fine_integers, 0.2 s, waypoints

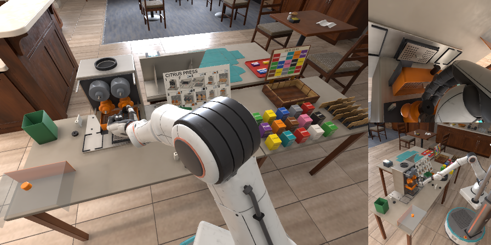R 500 664 228, 82 58 1, -36 53 -77, 26, tips 21 43 176, 33 90 178, 8 89 177, -14 57 90, -30 56 82. Base. Camera 15 186 827, 63 23 -74, 34 -94 0
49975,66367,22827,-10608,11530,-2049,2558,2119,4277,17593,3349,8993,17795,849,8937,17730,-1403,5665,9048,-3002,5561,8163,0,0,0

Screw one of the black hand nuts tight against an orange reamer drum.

49960,66349,22806,-10239,11862,-1556,1058,2355,6130,16997,3241,7949,17469,787,7946,17332,-1403,5668,8647,-2908,5677,7764,3,-11,0
